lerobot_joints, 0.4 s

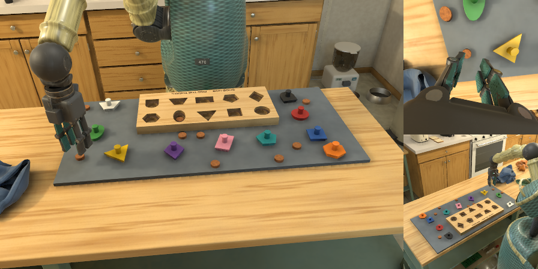R joints 146 4 -6 90 0 -56 10, 800 -314 79, -1 1 -100, 30 95 0, 36. Torso joints 442. Base. Camera 1520 51 645, -80 -4 -60, -3 100 -2
{"j1.pos": 146.3, "j2.pos": 4.0, "j3.pos": -6.1, "j4.pos": 90.3, "j5.pos": 0.4, "j6.pos": -56.4, "j7.pos": 10.1, "grip.pos": 32, "t1.pos": 442.3, "forward.pos": 0.0, "left.pos": 0.0, "turn_left.pos": 0.0}

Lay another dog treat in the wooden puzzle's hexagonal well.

{"j1.pos": 144.7, "j2.pos": 4.9, "j3.pos": -7.1, "j4.pos": 87.9, "j5.pos": 0.0, "j6.pos": -56.6, "j7.pos": 9.8, "grip.pos": 32, "t1.pos": 442.3, "forward.pos": -0.2, "left.pos": 0.0, "turn_left.pos": 0.0}
